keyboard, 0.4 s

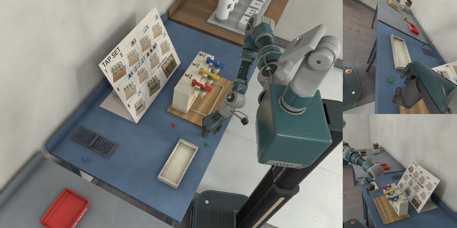R 267 1189 765, 1 100 -1, -87 0 -49, 15, tips 17 26 106, 17 68 108, 6 43 74, -10 41 66, -21 39 59. Base. Camera 2042, 5 80 59, 100 -7 0

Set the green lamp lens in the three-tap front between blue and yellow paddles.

> a9 f12 s16 q2
